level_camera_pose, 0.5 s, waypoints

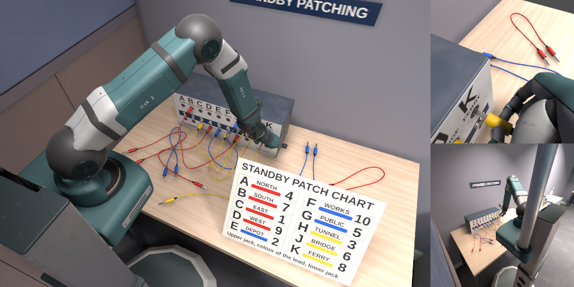R 150 832 723, -14 79 59, 84 41 -35, 3, tips 19 33 106, 18 57 108, 6 46 62. Base. Camera 963, -3 76 65, 100 5 0
R537708431486579559584541465003t500500500i500500500m500500500 B500500500

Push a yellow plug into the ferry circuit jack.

R539708433491576564584541464000t503518490i505480486
